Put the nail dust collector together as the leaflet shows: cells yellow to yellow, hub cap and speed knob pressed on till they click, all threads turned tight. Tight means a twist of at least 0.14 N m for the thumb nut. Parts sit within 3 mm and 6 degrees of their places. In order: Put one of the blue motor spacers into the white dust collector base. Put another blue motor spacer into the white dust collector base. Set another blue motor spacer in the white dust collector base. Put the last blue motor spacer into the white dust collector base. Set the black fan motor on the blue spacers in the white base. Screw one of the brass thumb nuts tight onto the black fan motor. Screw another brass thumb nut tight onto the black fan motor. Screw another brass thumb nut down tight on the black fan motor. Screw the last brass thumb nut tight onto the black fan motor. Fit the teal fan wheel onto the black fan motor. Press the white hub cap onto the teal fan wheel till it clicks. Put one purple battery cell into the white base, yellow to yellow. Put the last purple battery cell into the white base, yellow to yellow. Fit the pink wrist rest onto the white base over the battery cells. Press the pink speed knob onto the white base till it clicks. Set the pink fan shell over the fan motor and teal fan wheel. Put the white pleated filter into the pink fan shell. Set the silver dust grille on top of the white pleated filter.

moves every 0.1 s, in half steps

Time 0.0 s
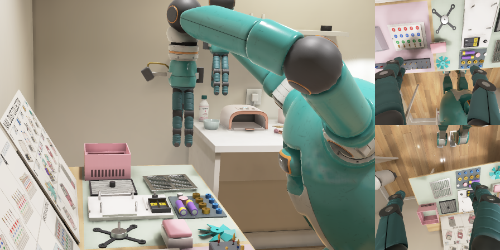C512 R524550613500600500509500400126t500425646i512574647m488574647e534513684 L499560511501600500491500600126t500575645i512426647m488426647e552519461

hold
R500494500e488506498 L500494500e494508497
R502478500e473510492 L502478500e485514494
R502462500500500502500e466506487 L502460500500500502500e479508495
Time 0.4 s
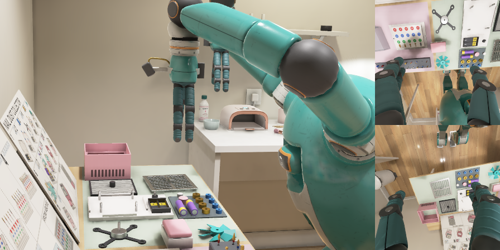C512 R524546613500600500509500400126t500425646i512574647m488574647e531514683 L500557511500600500491500600126t500575645i512426647m488426647e551520461

R502450500e466496483 L502446500e478500499
R502446500e472486482 L500444500e481490503
R502450500e482480483 L500450500500500500500e487482504
R500458500e488478486 L500458500e491482505
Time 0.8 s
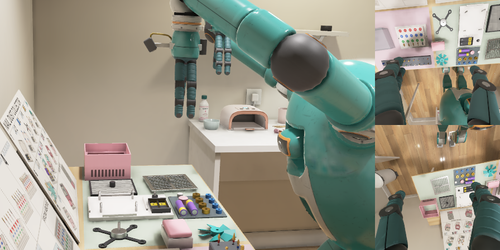C512 R524535613499600500509500400126t500425646i512574647m488574647e526512680 L500545511499600500491500600126t500575645i512426647m488426647e547518461

R498466500e492480489 L500468500e491486505
R496478499e499478496 L498482502500500498500e491492505
R494496499500500498500 L496500499e491504503
L496506499500500498500
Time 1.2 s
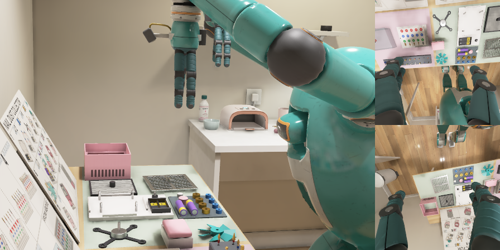C512 R524532613501600500509500400126t500425646i512574647m488574647e525508679 L499543511500600500491500600126t500575645i512426647m488426647e545516462

R500506500
hold
R502498500
hold
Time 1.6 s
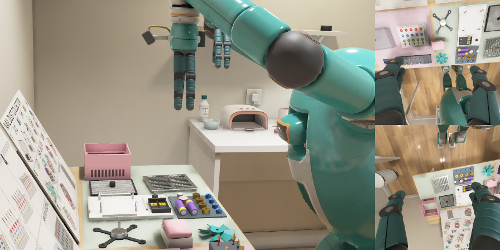C512 R524531613500600500509500400126t500425646i512574647m488574647e525509679 L499542511501600500491500600126t500575645i512426647m488426647e545517462

B500505505
B500512512
B499520520
R501498492502500500500 B498526526
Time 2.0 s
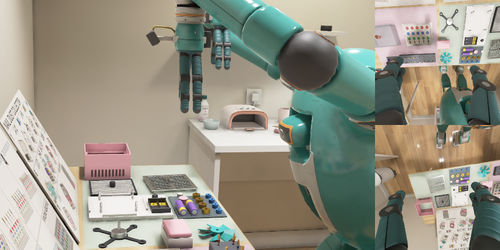C512 R523532604500600499513499401126t500425646i512574647m488574647e522509672 L503542500501600500487500599126t500575645i512426647m488426647e549517456

B498530530
B499532531
B499531530
B498527527
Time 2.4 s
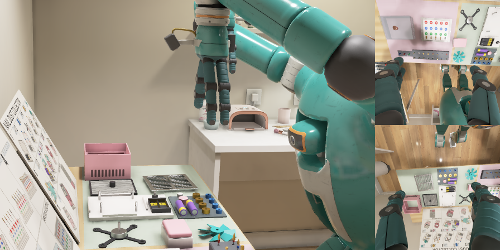C512 R523532582500600500522500402126t500425646i512574647m488574647e516509650 L513542477501600501478500598126t500575645i512426647m488426647e563517437

B498522522
B499515516
B500507508
hold
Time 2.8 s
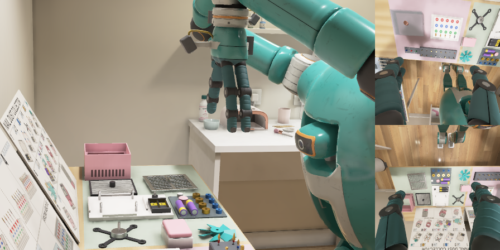C512 R524531572500600500526500403126t500425646i512574647m488574647e514509638 L518542468500600501474499597126t500575645i512426647m488426647e571517428

hold
hold
hold
hold
